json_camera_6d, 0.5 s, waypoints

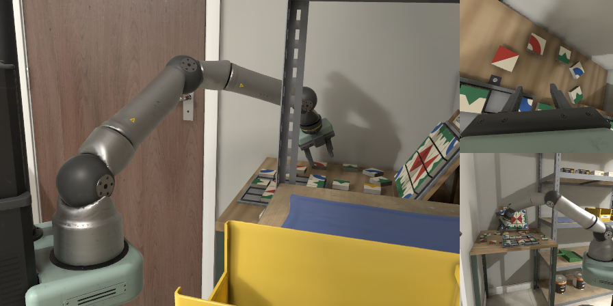R 288 14 1403, 34 75 57, 91 -41 0, 56. Base. Camera 443, 3 -96 -27
{"arm": {"position": [0.288, 0.014, 1.403], "rotation": [-0.231, -0.522, 0.821, 0.911, -0.411, -0.005], "gripper": 0.056}, "base": [0.000, 0.000, 0.000]}

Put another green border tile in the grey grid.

{"arm": {"position": [0.407, 0.015, 1.471], "rotation": [0.245, -0.867, 0.434, 0.807, -0.066, -0.587], "gripper": 0.056}, "base": [0.000, 0.000, -0.001]}
